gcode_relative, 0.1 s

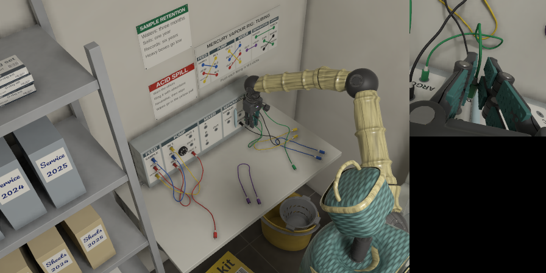R 848 -405 135, 5 0 -100, 0 100 0, 13. Base. Camera -166 687 1539, 56 -44 -71, -67 -74 -7

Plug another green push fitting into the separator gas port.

G91 G1 X8.6 Y-2.0 Z-2.4 A-0.2 B0.0 C-0.8 S0.5
